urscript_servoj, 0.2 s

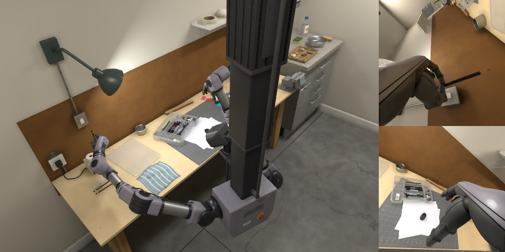R joints 141 -15 11 4 -115 16, 508 -103 369, 0 0 -100, 100 0 0, 96, tips 15 -12 123, 26 105 124, 5 106 125, -16 106 122, -40 102 103. L joints -16 127 75 67 32 -14, 642 587 260, 94 34 -2, -33 90 -27, 0, tips 15 -37 108, 21 -51 110, 5 -45 63, -12 -43 56, -28 -40 51. Torso joints 112. Base. Camera -714 596 1293, 71 -32 -63, -46 -89 -7
servoj([2.4633, -0.2547, 0.1920, 0.0663, -2.0031, 0.2730]) # right
rq_move(0) # right
set_thumb([0.015, -0.012, 0.123]) # right
set_index([0.026, 0.105, 0.124]) # right
set_middle([0.005, 0.106, 0.125]) # right
set_ring([-0.016, 0.106, 0.122]) # right
set_little([-0.040, 0.102, 0.103]) # right
servoj([-0.2806, 2.2096, 1.3087, 1.1744, 0.5539, -0.2463]) # left
rq_move(255) # left
set_thumb([0.015, -0.037, 0.108]) # left
set_index([0.021, -0.051, 0.110]) # left
set_middle([0.005, -0.045, 0.063]) # left
set_ring([-0.012, -0.043, 0.056]) # left
set_little([-0.028, -0.040, 0.051]) # left
set_torso([0.112])
set_base([0.000, 0.000, 0.0000])

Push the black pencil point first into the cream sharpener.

servoj([2.4626, -0.2507, 0.1939, 0.0649, -2.0021, 0.2686]) # right
servoj([-0.2737, 2.2115, 1.3274, 1.1976, 0.5397, -0.2695]) # left
rq_move(254) # left
set_thumb([0.016, -0.046, 0.104]) # left
set_index([0.020, -0.041, 0.102]) # left
set_ring([-0.012, -0.043, 0.055]) # left
set_base([-0.001, 0.020, 0.0454])
